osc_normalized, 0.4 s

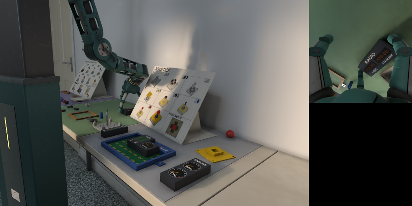R 474 43 841, 12 28 -95, -37 -88 -30, 145, tips 0 -81 153, 70 40 152, -70 40 153. Base. Camera -470 -682 1122, 84 49 -22, 51 -86 3

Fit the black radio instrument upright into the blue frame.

[0.000, 0.000, 0.000, 0.000, 0.000, 0.000, -0.62, 0.000, 0.075, 0.000, -0.077, -0.042, 0.002, 0.068, -0.042, 0.000, 0.000, 0.000, 0.000]
